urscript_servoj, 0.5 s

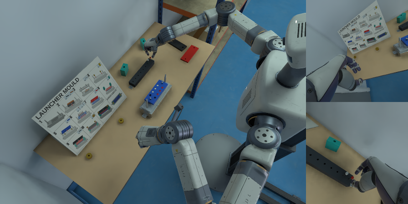R joints 86 43 -98 84 55 -58 64, 683 -255 85, -1 0 -100, 98 -17 -1, 9, tips 15 30 124, 15 63 125, 6 43 74, -10 40 66, -21 39 60. L joints 73 81 -56 133 69 -84 55, 449 320 243, -1 0 -100, -100 -9 1, 23, tips 14 -28 125, 24 -65 125, 6 -66 126, -10 -40 66, -22 -39 60. Torso joints 667. Base. Camera 324 591 1045, 19 -48 -86, -93 -37 0
servoj([1.4931, 0.7560, -1.7118, 1.4682, 0.9560, -1.0158, 1.1156]) # right
rq_move(232) # right
set_thumb([0.015, 0.030, 0.124]) # right
set_index([0.015, 0.063, 0.125]) # right
set_middle([0.006, 0.043, 0.074]) # right
set_ring([-0.010, 0.040, 0.066]) # right
set_little([-0.021, 0.039, 0.060]) # right
servoj([1.2756, 1.4097, -0.9838, 2.3166, 1.2088, -1.4584, 0.9646]) # left
rq_move(195) # left
set_thumb([0.014, -0.028, 0.125]) # left
set_index([0.024, -0.065, 0.125]) # left
set_middle([0.006, -0.066, 0.126]) # left
set_ring([-0.010, -0.040, 0.066]) # left
set_little([-0.022, -0.039, 0.060]) # left
set_torso([0.667])
set_base([0.000, 0.000, 0.0000])

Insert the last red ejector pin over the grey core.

servoj([1.4577, 0.7480, -1.7151, 1.4523, 0.9242, -0.9881, 1.1336]) # right
rq_move(233) # right
set_index([0.016, 0.064, 0.125]) # right
rq_move(194) # left
set_thumb([0.015, -0.027, 0.124]) # left
set_middle([0.006, -0.066, 0.125]) # left
set_little([-0.021, -0.039, 0.059]) # left
